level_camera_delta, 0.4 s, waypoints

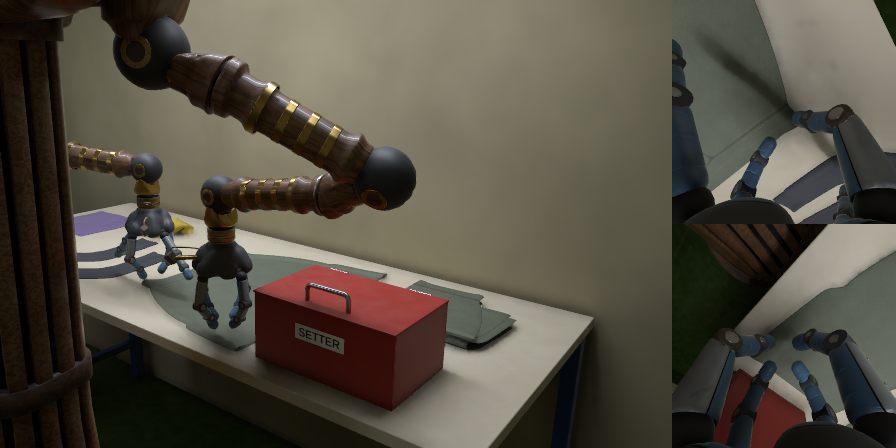R -237 570 1281, 1 100 0, 58 0 81, 40, tips 0 -30 179, 29 0 178, 0 30 179, -30 0 179. L -489 579 1600, 0 100 0, -57 0 -82, 40, tips 0 29 178, 146 0 157, 0 -30 179, -146 0 157. Base. Camera 626, 1 26 97, 100 -3 0

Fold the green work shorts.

R497534491500500500501t500500501i500500500m500500500r500500500 L501527497500500500499i500500500m500500500r500500500 B500500500
